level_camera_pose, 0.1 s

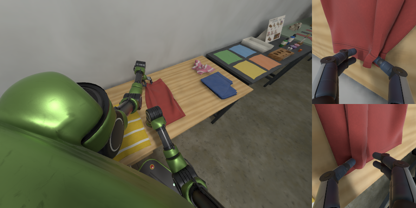R 32 721 335, 45 84 29, 82 -52 25, 40, tips 0 -29 146, 12 28 147, -12 28 147. L -73 720 754, 46 85 26, -79 53 -32, 35, tips 0 27 146, 12 -25 147, -12 -26 146. Base. Head 34 54. Camera 1559, 0 81 58, 100 0 0
R508680334545584529582448525040t500500500i500500500m500500500 L482680438546585526421553468035t500500500i500500500m500500500 B500500500 E500500

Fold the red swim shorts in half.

R508679334545584529582448525040 L480679438546585526421553468036t500501499m500499500
